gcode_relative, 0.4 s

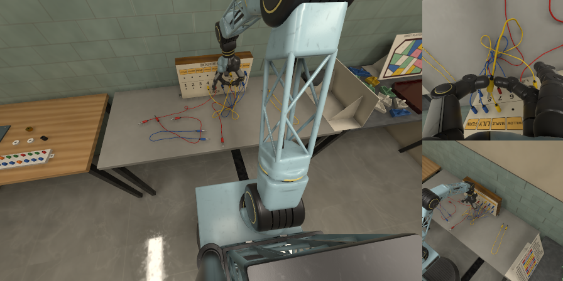R 718 -21 211, 0 -16 -99, 38 91 -15, 7, tips 0 -18 157, 30 94 176, 0 12 160, -30 94 176. Base. Camera 9 193 781, 52 -8 -85, -14 -99 0

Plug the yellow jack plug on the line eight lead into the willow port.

G91 G1 X51.1 Y6.3 Z-30.3 A-6.3 B3.1 C22.4 S0.0
